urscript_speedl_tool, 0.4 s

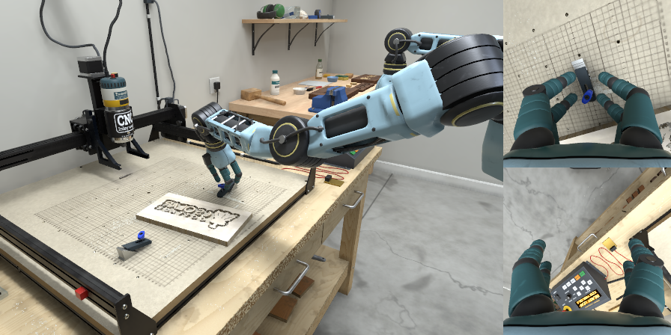R 403 272 976, 0 100 0, -98 0 -20, 112, tips 19 -66 131, 19 66 131, -19 66 131, -19 -66 131. L -76 431 899, 15 93 34, 62 17 -76, 30, tips 19 23 131, 19 -23 131, -19 -23 131, -19 23 131. Camera 481, 0 40 92, 100 0 0

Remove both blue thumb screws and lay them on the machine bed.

speedl(in_tool([0.000, 0.000, 0.000, 0.00, 0.00, 0.00]), a=5) # right
rq_move(0) # right
set_thumb([0.000, 0.000, 0.000]) # right
set_index([0.000, 0.000, 0.000]) # right
set_middle([0.000, 0.000, 0.000]) # right
set_ring([0.000, 0.000, 0.000]) # right
speedl(in_tool([-0.006, 0.015, 0.004, 0.03, 0.17, 0.73]), a=5) # left
rq_move(186) # left
set_thumb([0.000, 0.000, 0.000]) # left
set_index([0.000, 0.000, 0.000]) # left
set_middle([0.000, 0.000, 0.000]) # left
set_ring([0.000, 0.000, 0.000]) # left
